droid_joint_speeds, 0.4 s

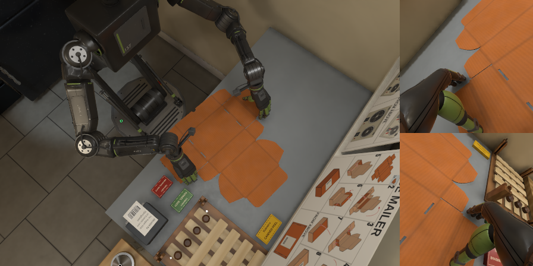R joints 50 40 -53 94 40 -82 50, 545 -227 824, -16 2 -99, 98 -14 -16, 96, tips 15 -12 123, 21 106 124, 4 106 125, -13 107 122, -28 104 102. L joints 57 30 -55 77 45 -72 28, 602 185 822, -15 3 -99, -98 14 15, 96, tips 15 12 123, 21 -106 124, 4 -108 124, -13 -107 122, -28 -104 102. Torso joints 391. Base. Camera 716 -391 1982, -18 26 -95, 77 64 3

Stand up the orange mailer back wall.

[-0.08, 0.04, -0.02, 0.29, -0.03, -0.10, 0.12, 0.00, 0.000, 0.000, 0.000, 0.000, 0.000, 0.000, 0.000, 0.000, 0.000, 0.000, 0.000, 0.000, 0.000, 0.000, 0.000, -0.18, 0.34, 0.02, 0.54, 0.01, -0.08, 0.27, 0.05, 0.000, 0.000, 0.000, 0.000, 0.000, 0.000, 0.000, 0.005, 0.004, 0.000, 0.000, 0.000, 0.000, 0.000, 0.000, 0.002, 0.000, 0.000, 0.000]
